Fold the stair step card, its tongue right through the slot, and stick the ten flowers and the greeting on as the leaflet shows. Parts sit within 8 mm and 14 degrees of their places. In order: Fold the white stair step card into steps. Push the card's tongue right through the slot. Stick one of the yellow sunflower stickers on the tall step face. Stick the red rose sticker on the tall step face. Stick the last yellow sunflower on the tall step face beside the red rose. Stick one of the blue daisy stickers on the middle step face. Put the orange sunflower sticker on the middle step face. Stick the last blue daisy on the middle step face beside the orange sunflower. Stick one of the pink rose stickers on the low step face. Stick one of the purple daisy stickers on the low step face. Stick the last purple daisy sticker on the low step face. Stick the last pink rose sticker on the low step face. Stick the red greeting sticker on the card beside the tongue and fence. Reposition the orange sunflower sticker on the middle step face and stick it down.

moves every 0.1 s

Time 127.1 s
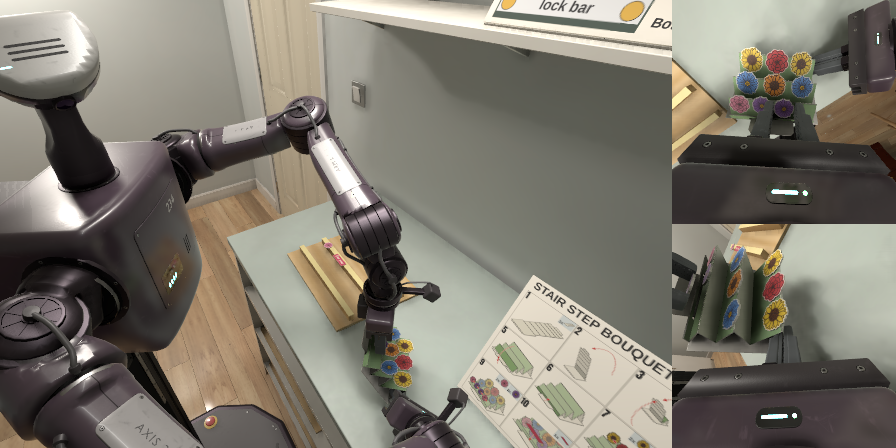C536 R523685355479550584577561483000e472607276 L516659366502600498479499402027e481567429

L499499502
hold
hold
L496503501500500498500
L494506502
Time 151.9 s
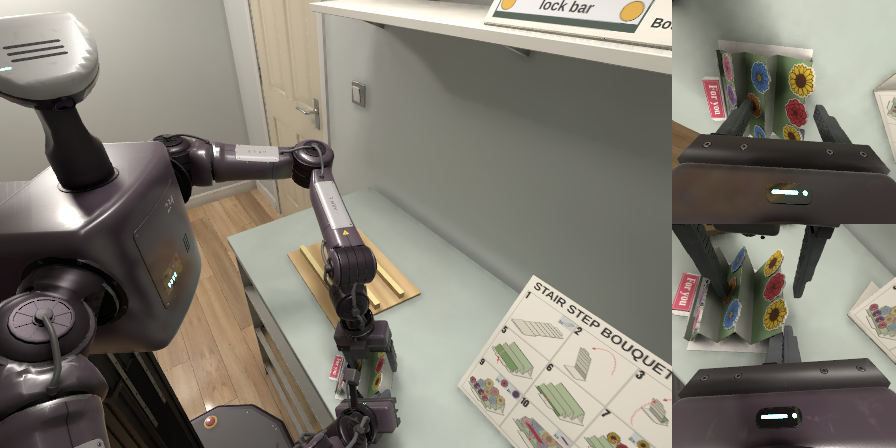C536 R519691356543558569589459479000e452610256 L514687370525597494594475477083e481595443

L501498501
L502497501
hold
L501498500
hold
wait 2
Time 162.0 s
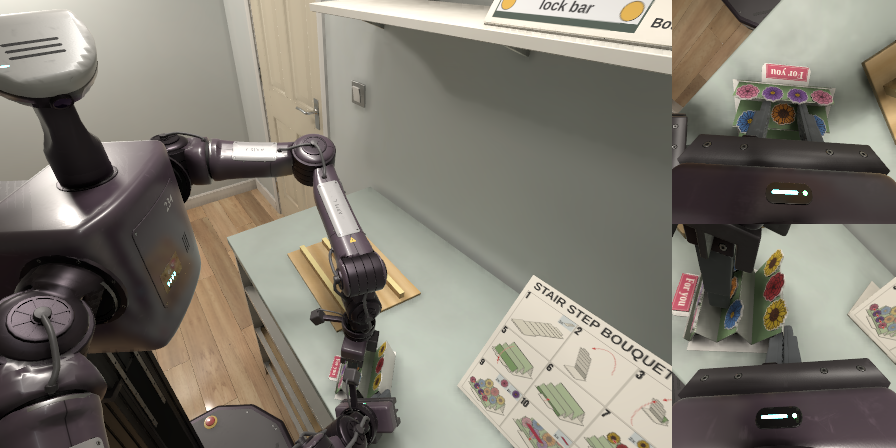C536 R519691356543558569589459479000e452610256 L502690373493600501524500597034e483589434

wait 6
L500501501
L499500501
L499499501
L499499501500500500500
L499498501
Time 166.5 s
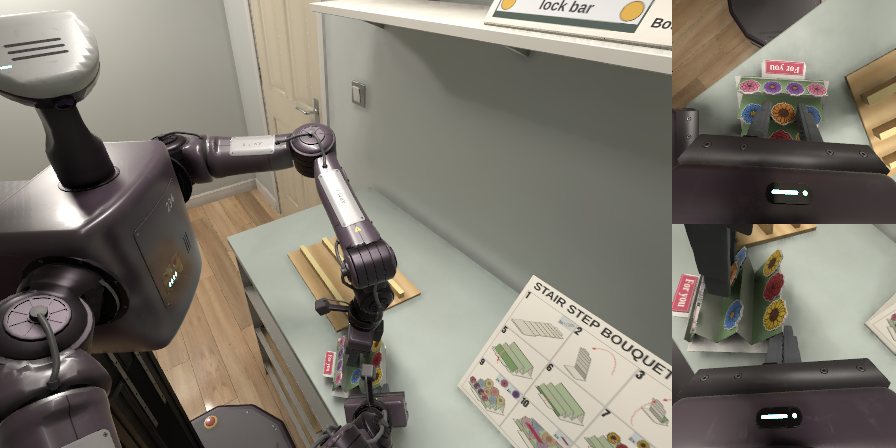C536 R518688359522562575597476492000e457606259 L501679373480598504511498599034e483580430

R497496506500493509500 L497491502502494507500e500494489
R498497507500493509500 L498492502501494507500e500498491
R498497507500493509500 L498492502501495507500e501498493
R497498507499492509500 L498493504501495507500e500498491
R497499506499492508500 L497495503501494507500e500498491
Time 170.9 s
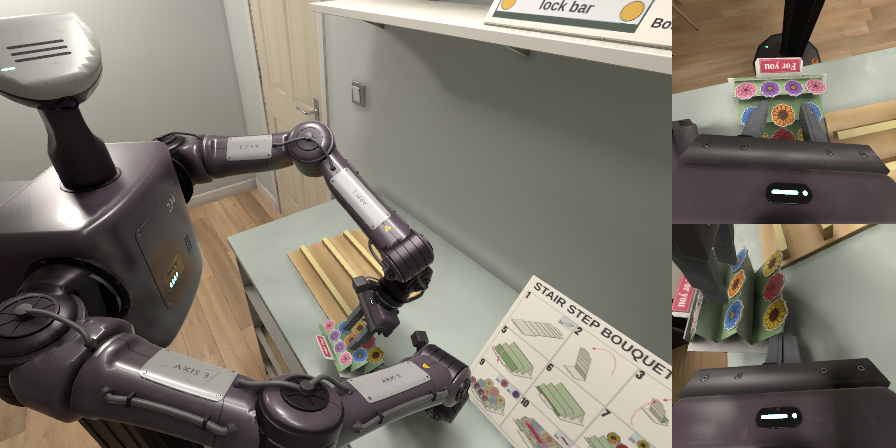C536 R515687370455561565589530534000e482601298 L500671378442581490479497598042e483577424

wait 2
L498499501500500500460
L498499501500500500460
L498500501500500500460
L497500501500500500462
hold
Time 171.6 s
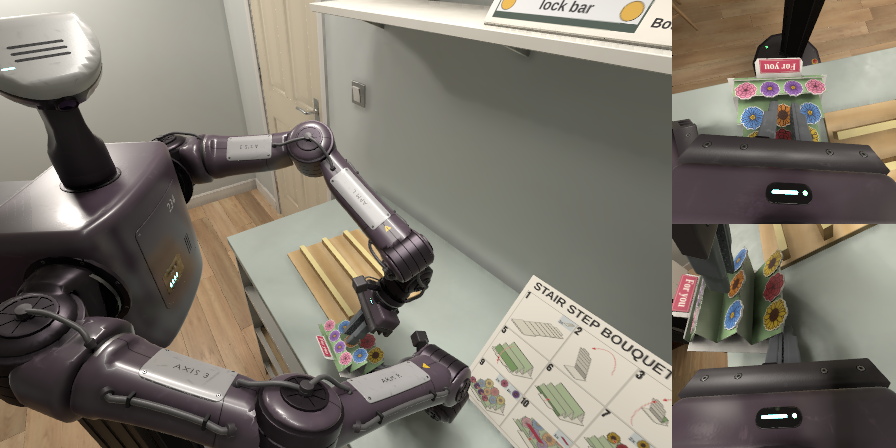C536 R515687370455561565589530534000e482601298 L499671378442581490479496598009e483577424

L498499501
hold
L498502500
L497504500
L498505501
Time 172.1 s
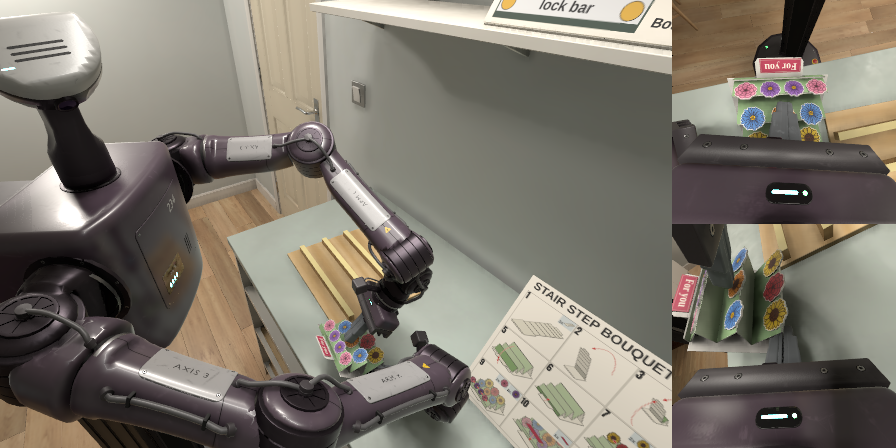C536 R515687370455561565589530534000e482601298 L499672378442581490479496598000e483578424

L499504502
L499502501
L498501501
hold
hold
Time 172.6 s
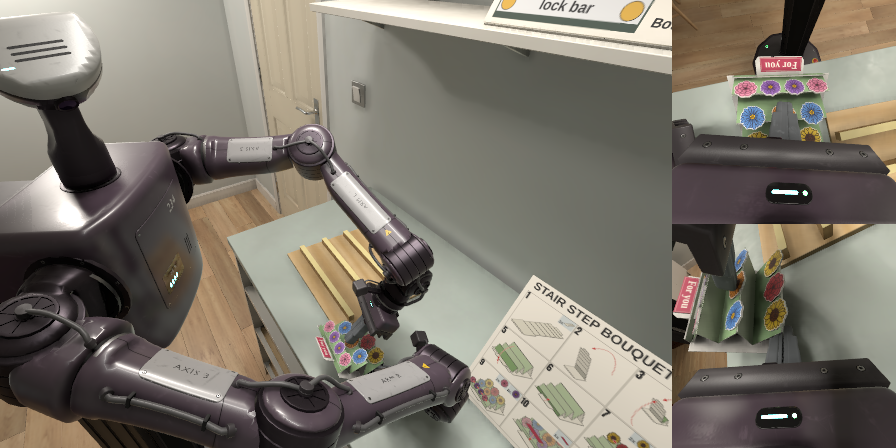C536 R515688370455562565589530533000e482601298 L500673378442581490479497598000e483579423

hold
L497497501
L497492501500500499500
L498484500500501496500
L500478501500503493500
R499499500501500498500 L504480502500504491500
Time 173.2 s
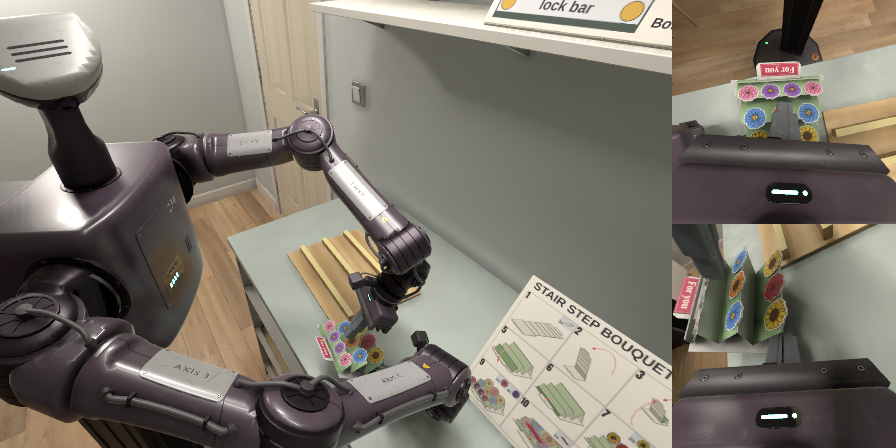C536 R515687370455561565589530534000e482601298 L500667378447584492481498598000e483574428

R501499500502501495500 L508486502500504489500
R502499499503502492500 L511492502500505488500
R503499499504502490500 L512495502501505488500
R504500499504502488500 L513497501501505488500
R504500499504503487500 L514497502500505487500e498490502
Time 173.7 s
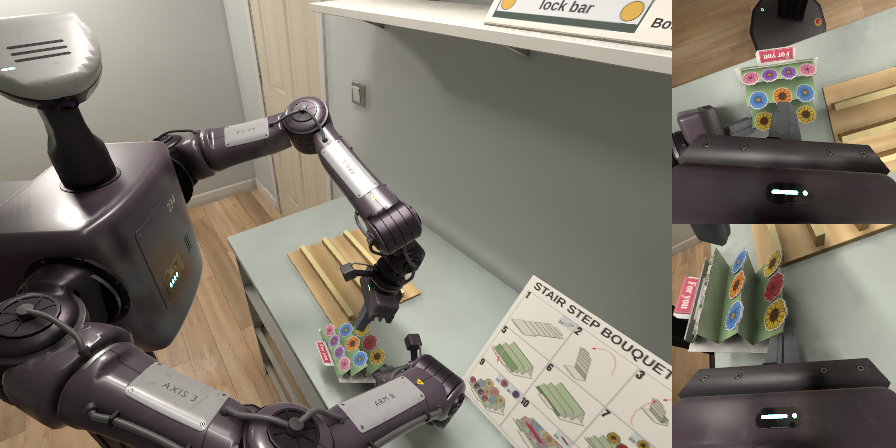C536 R517688370467564570594514532000e479602288 L507662379466594497490500599000e481568432

R505500499504503486500 L514497503500505487500e497488504
R505500499505503485500 L513496503500505488500
R504501500505503485500 L513496502500505488500
R505501499504504486500 L514496501500505487500
R505501499504504486500 L514497502500505487500e499499505
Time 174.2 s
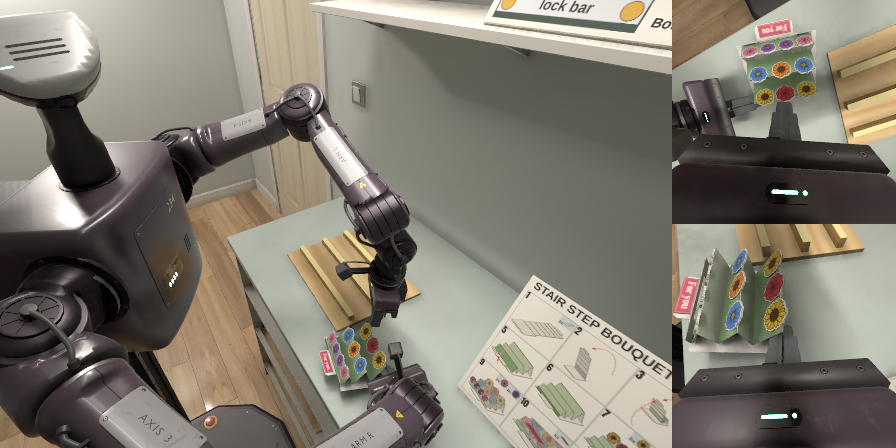C536 R520688369489564576595485526000e472604276 L515661380489599499500501600000e479562435

R505501500504503486500e491504489 L513497502500505488500e500504506
R504503500503503486500 L507497502500503493500e501504503
R503503500503503486500 Le501503499
R501503500502502490500
R499502500501500495500
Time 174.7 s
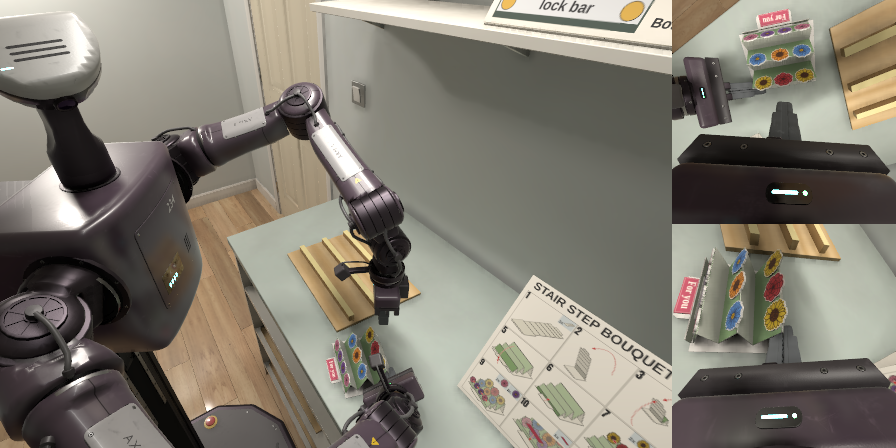C536 R522690368508559580590461520000e467607270 L519660380500600500504500600000e479563438

R499502501501500498500
R499502501
L499500501
hold
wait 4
L500499501
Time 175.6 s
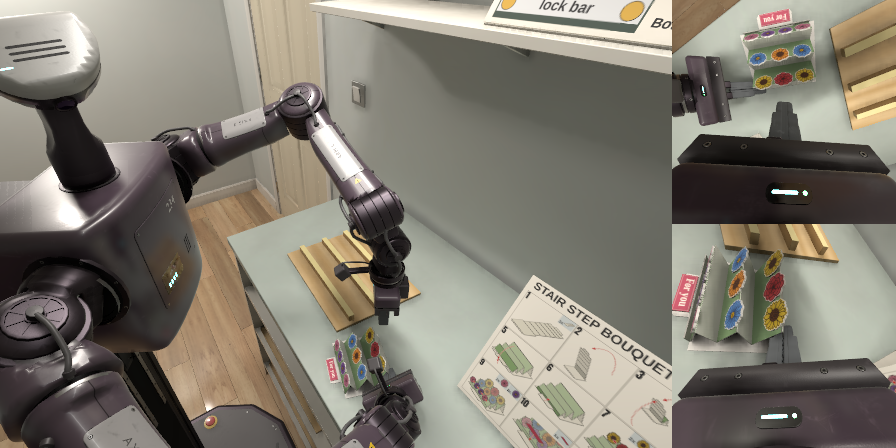C536 R522691368509558581589459520000e467608270 L519660380500600500504500600000e479563438

hold
hold
hold
R499500501499500499510 L492496500500500500540
R499500501499500499509 L484492498500500500540
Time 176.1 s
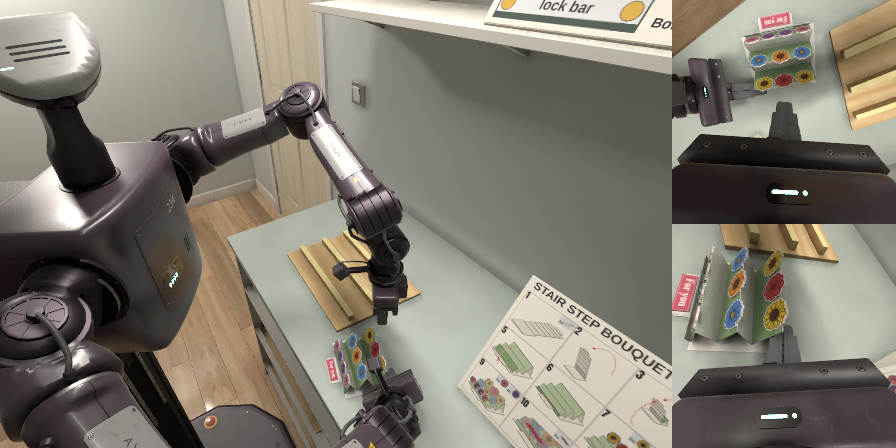C536 R522691368509558581589459520000e467608269 L517659380500600500504500600000e479562438

L482489497500500499540
L482489497500500499540
L482490498500500500540
R499498499499500500500 L484491498500500501540
R498492491 L490494499500500501540
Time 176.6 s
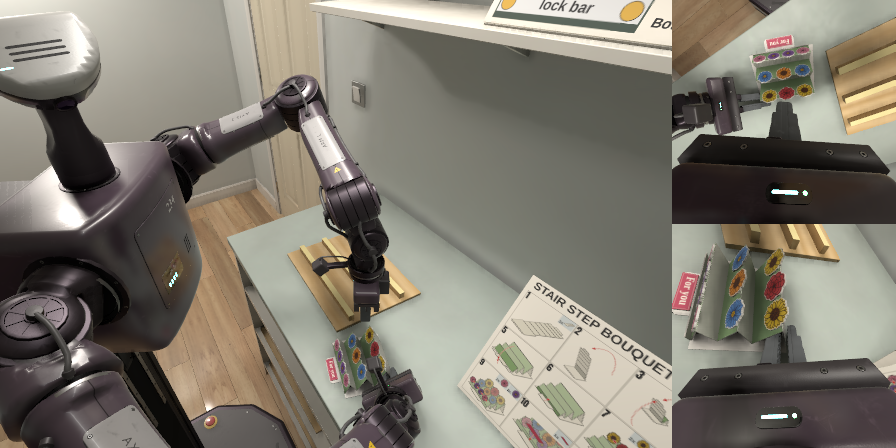C536 R522690368509559580589459520009e467608269 L508654378500600500504500600002e478560441

R497485483500500500540 L496498500500500500540
R497481478500500500540 L498499500500500500540
R496480477500500500540 L498499500500500500536
R496474475500500500540
R495470472500500500534
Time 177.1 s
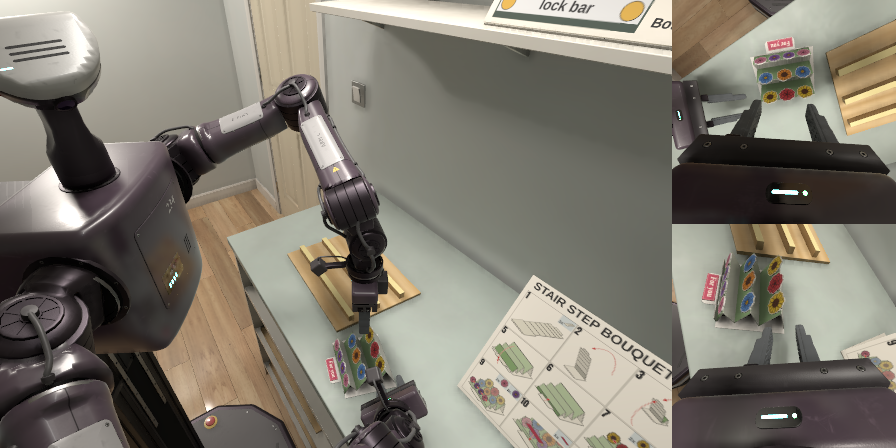C536 R521678354509559580589459520038e460601260 L508654378500600500504500600060e478559441

R496469473
R496474478
R497484488
hold
L500500502
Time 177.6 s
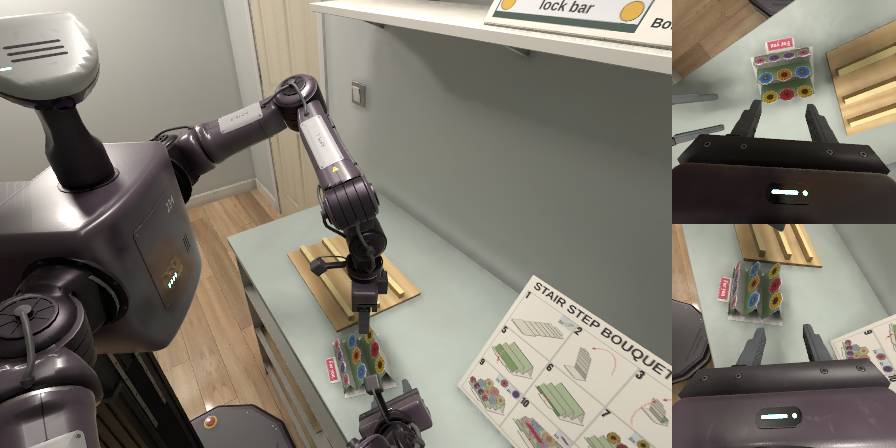C536 R520670346509559581589459520050e453595253 L508654378500600500504500600060e478559441

hold
hold
hold
hold
hold
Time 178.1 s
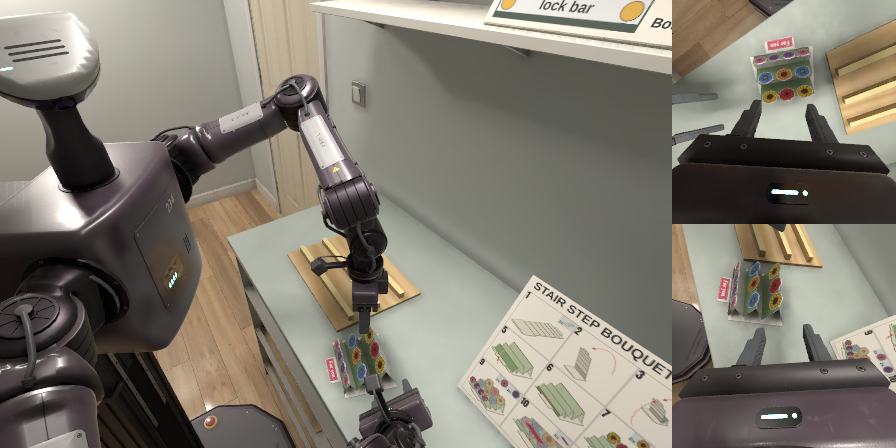C536 R520670346509559581589459520050e453595253 L508654378500600500504500600060e478559441

hold
hold
hold
hold
hold
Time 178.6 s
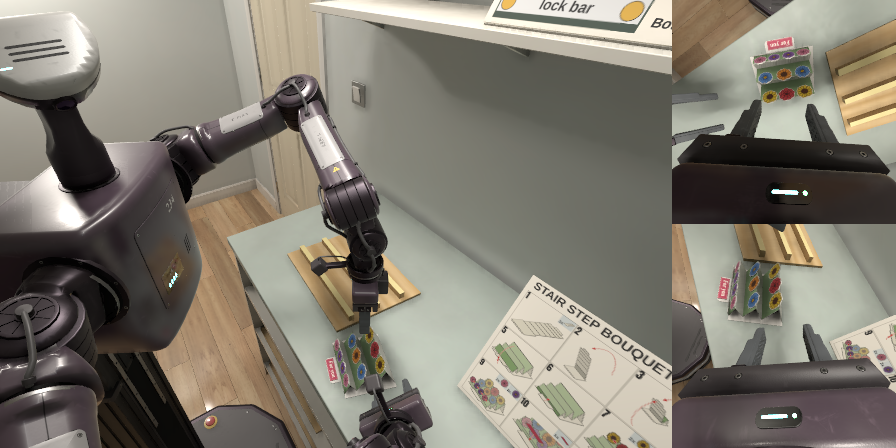C536 R520670346509559581589459520050e454595253 L508654378500600500504500600060e478559441

hold
hold
hold
hold
hold
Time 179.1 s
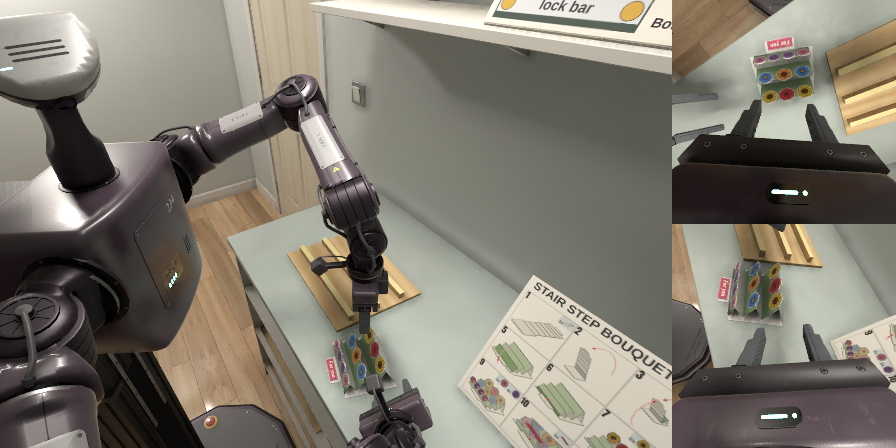C536 R520670346509559581589459520050e454595253 L508654378500600500504500600060e478559441

done
